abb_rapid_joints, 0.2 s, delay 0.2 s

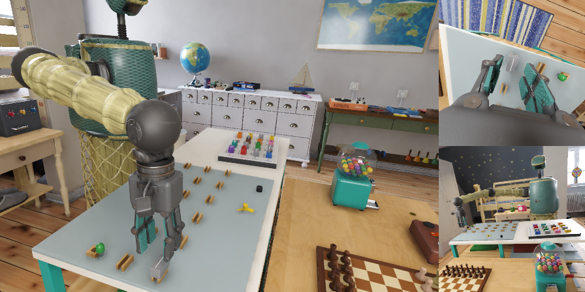R joints 101 38 63 46 -70 -82 -107, 975 -511 94, 0 0 -100, -93 -37 0, 44. Torso joints 524. Base. Camera 1307 -755 441, -59 73 -34, 77 64 5
MoveAbsJ [101.1,38.0,63.4,46.2,-70.0,-82.1,-106.7], vmax, fine, tool0;
g_MoveTo 43.9;
Set_torso [523.7];
Set_base [0.0,0.0,0.0];

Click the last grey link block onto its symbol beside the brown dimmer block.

MoveAbsJ [100.2,37.9,63.1,46.1,-69.8,-81.0,-106.7], vmax, fine, tool0;
Set_base [0.1,0.0,0.0];
